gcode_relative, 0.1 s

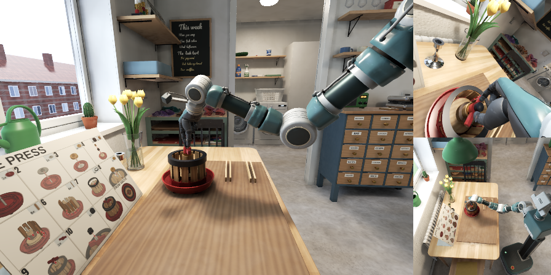R 461 -622 939, 1 1 -100, 11 -99 -1, 14, tips 15 26 125, 16 66 125, 7 43 71, -10 41 64, -22 39 58. Base. Camera 595 99 1136, -28 -93 -24, -96 29 -1

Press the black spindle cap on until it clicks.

G91 G1 X0.1 Y0.0 Z10.9 A0.0 B0.0 C0.0 S21.5
M100 (thumb) 0.0 -5.2 0.0
M100 (index) 0.0 5.3 0.0
